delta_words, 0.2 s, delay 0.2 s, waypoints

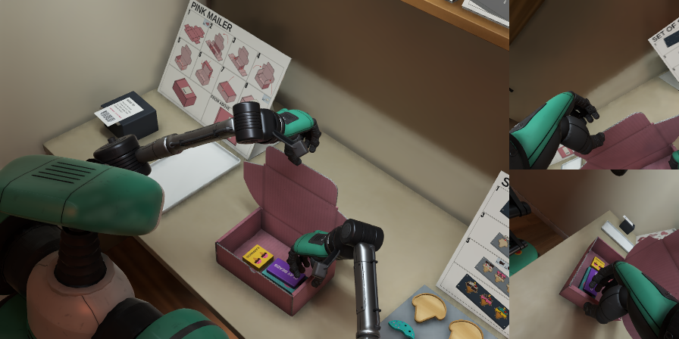R 109 1154 915, -1 100 0, -75 0 67, 28, tips 15 26 125, 21 68 125, 4 68 125, -13 69 122, -28 70 109. L 100 934 1062, 18 97 19, -64 26 -72, 27, tips 15 -26 124, 21 -67 125, 4 -68 125, -12 -68 121, -28 -70 109. Base. Camera 1250, 0 68 73, 100 0 0

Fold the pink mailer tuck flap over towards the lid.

R right 0 open 1t500500500i500499500m500500500r500500500l500501500 L down 2 near 2 tipleft 1 close 2t500498500i500500500m500500500r500501500l500500500 B500500500
